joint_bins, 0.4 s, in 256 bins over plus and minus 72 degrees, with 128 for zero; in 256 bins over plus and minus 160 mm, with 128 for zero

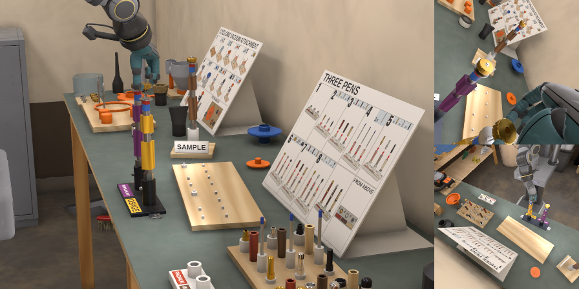R joints 29 11 49 113 19 28 -43, 461 187 1037, 0 0 -100, 69 72 0, 12, tips 14 21 91, 14 55 92, 6 36 57. Torso joints 577. Base. Camera 163 -1246 1339, 29 92 -28, 95 -30 -1

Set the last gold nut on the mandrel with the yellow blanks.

127 129 128 128 127 127 128 27 128 128 128 128 128 128 128 128 128 128 128 128 128
